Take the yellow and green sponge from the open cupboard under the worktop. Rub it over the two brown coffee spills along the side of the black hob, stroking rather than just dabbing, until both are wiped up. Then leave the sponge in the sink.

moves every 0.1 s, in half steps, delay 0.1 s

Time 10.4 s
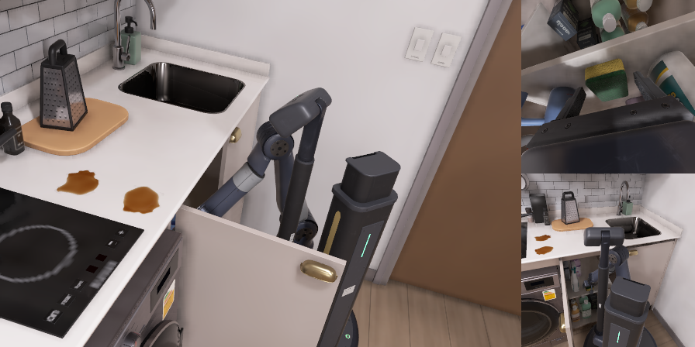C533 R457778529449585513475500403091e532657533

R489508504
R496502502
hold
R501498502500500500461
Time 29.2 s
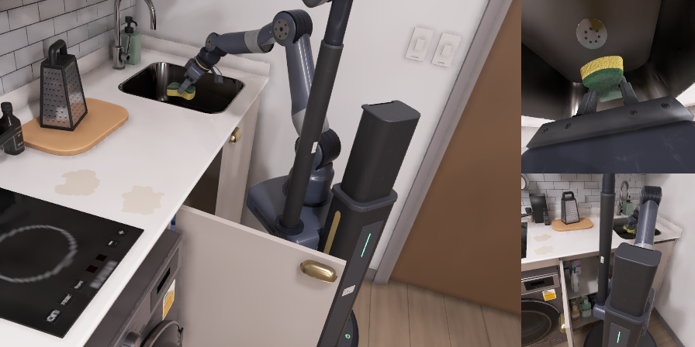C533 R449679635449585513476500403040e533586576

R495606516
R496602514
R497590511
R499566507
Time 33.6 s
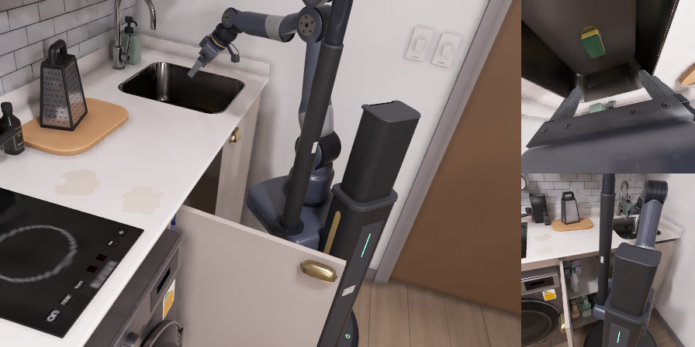C533 R462646624449585512476500403109e551575559

hold
hold
hold
hold
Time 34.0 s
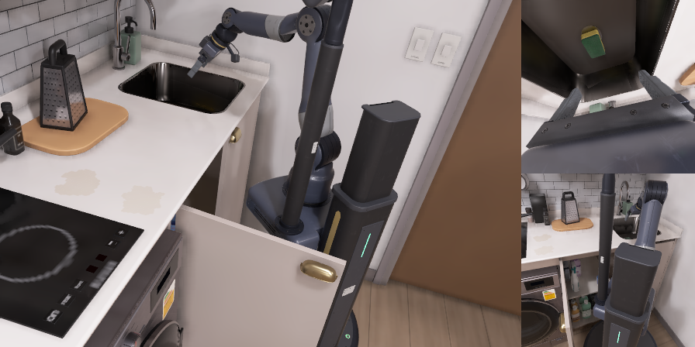C533 R462646624449585512476500403109e551575559

hold
hold
hold
hold
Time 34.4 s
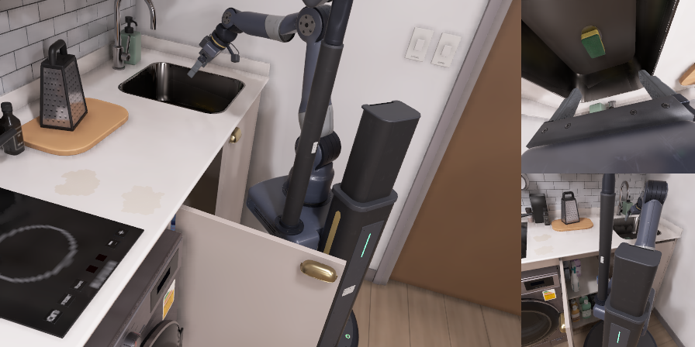C533 R462646624449585512476500403109e551575559

done
